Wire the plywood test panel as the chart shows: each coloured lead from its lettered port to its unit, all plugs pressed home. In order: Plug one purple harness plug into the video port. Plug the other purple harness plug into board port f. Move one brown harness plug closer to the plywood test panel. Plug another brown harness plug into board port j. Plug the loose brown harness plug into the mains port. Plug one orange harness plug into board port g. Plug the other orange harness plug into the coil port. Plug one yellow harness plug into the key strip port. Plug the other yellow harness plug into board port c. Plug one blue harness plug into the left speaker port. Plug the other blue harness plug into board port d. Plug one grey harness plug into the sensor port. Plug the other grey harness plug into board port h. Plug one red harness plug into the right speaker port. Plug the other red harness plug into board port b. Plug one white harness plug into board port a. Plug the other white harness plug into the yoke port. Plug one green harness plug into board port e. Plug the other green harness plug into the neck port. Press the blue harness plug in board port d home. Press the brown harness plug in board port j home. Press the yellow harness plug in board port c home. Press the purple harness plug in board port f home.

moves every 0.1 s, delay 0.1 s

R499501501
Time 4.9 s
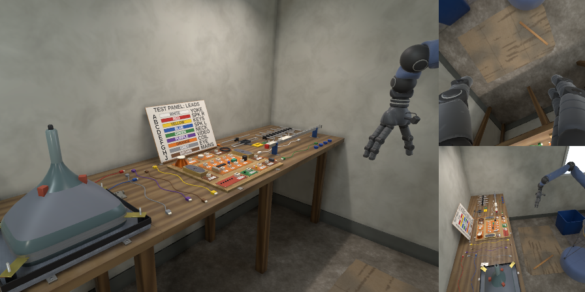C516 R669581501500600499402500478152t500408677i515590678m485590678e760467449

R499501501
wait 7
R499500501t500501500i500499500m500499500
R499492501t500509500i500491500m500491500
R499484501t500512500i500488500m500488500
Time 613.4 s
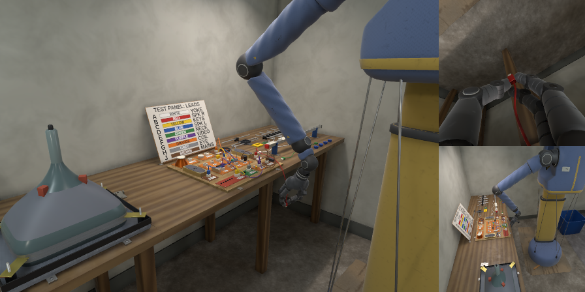C516 R591668564475591532403479484000t500488676i515514678m485503674e539502565

R503490497t500523488i500476489m500488494
R505480496500499499500i500475489e492488503
R507471494500497498500t500523487i500476489e488483504
R507459493500494497500e486476507
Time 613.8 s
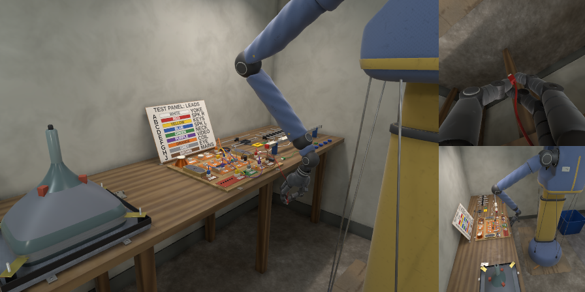C516 R593660563476592532403481482000t500489675i515514679m485499673e536498566

R508451494501492496500t500523488e485470510
R508445494501489494500e488463515
R507442494501487493500e493457521
R504443496501485493500
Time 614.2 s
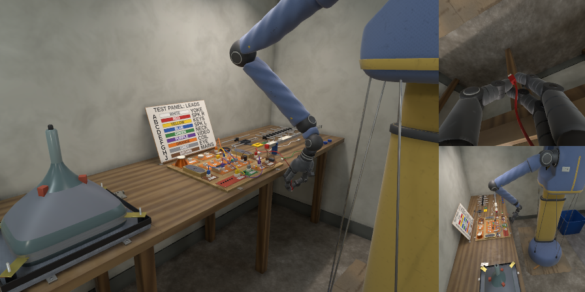C516 R595640560479593530405488470000t500490675i515514679m485500673e532488570

R502447497501482492500e495452520
R499453497501479490500e496447520
R495458499500476489500
R491464500499473487500
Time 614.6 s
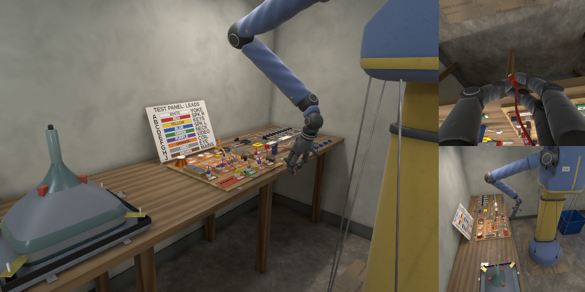C516 R595617559484595526418502443000t500490675i515514679m485500673e529463580

R489468501499470487500
R488470501499469487500
R487470502498469487500
R484472504498470487500
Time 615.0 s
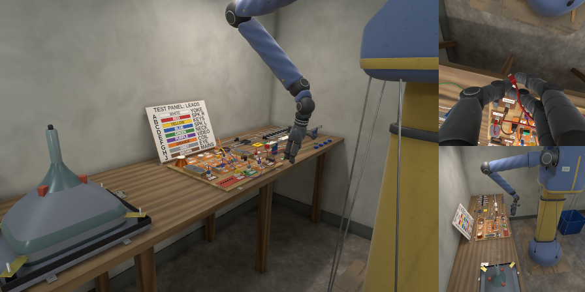C516 R590604560492598520452513414000t500490675i515514679m485500673e527439584

R480476504497469487500
R475480506496469488500
R471482507495469488500
R469484509494469489500
